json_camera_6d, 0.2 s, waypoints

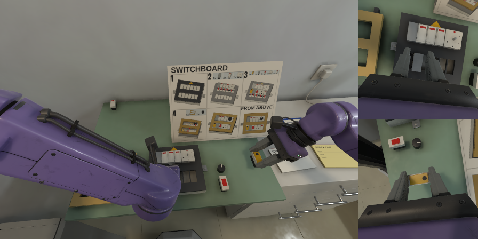R 253 120 502, -50 59 64, -5 -76 65, 44. L -50 157 489, -4 14 99, 100 -6 5, 35. Base. Camera 554, 0 -66 -75
{"right": {"position": [0.253, 0.120, 0.502], "rotation": [-0.865, -0.290, -0.410, -0.055, -0.757, 0.651], "gripper": 0.044}, "left": {"position": [-0.050, 0.157, 0.489], "rotation": [-0.066, -0.989, 0.133, 0.997, -0.059, 0.050], "gripper": 0.035}, "base": [0.000, 0.000, 0.000]}

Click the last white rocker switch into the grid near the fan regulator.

{"right": {"position": [0.252, 0.120, 0.503], "rotation": [-0.866, -0.289, -0.409, -0.055, -0.757, 0.651], "gripper": 0.034}, "left": {"position": [-0.087, 0.119, 0.519], "rotation": [-0.080, -0.987, 0.140, 0.996, -0.072, 0.061], "gripper": 0.038}, "base": [0.000, 0.000, 0.000]}
